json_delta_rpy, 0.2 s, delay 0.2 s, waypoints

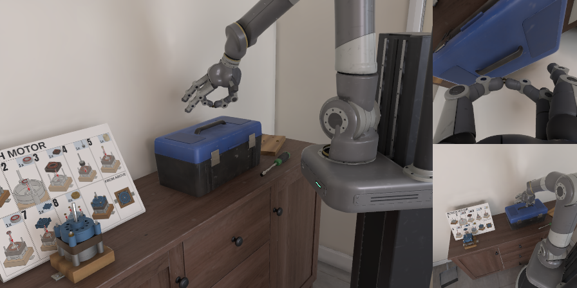R 393 -381 274, 33 -37 -87, 93 28 23, 3, tips 0 -15 158, 30 95 176, 0 11 160, -30 94 176. Base. Camera 473 915 555, -7 -95 -31, -100 8 -3

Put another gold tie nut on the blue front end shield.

{"arm": {"position": {"x": 70.0, "y": 83.1, "z": -0.8}, "rotation": {"roll": -2.2, "pitch": 3.1, "yaw": 19.8}, "grip": 0.00, "thumb": {"thumb_x": 0.0, "thumb_y": 5.0, "thumb_z": -2.7}, "index": {"index_x": 0.0, "index_y": 0.5, "index_z": -0.2}, "middle": {"middle_x": 0.0, "middle_y": -8.0, "middle_z": -4.1}, "ring": {"ring_x": 0.0, "ring_y": 1.3, "ring_z": -0.3}}, "base": {"forward": 0.2, "left": 0.0, "turn_left": 0.0}}
